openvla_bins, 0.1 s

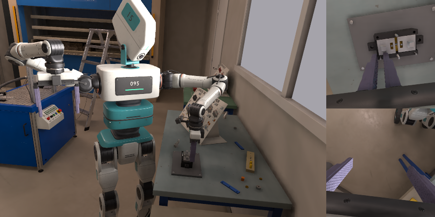R -429 14 946, -6 94 33, 90 -10 42, 128. L 147 251 1153, -4 94 33, 8 -33 94, 14. Base. Camera 678, 6 -94 -33

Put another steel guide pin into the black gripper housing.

128 128 128 128 128 128 255 128 124 127 128 128 128 27 128 128 128
